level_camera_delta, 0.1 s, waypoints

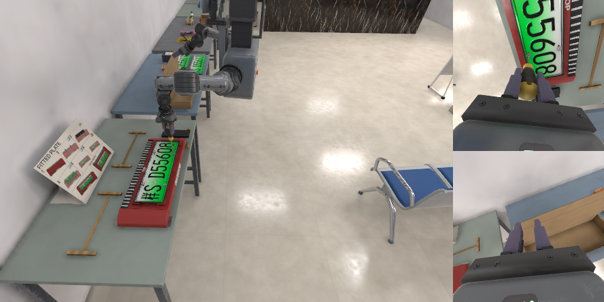R -366 694 1864, -82 53 23, 27 0 96, 26. L -314 859 1157, 1 100 1, -91 0 42, 31. Base. Camera 1100, 1 66 76, 100 -1 0

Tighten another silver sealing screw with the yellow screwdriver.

R500500500500500500500 L501502501500526500491 B500500500
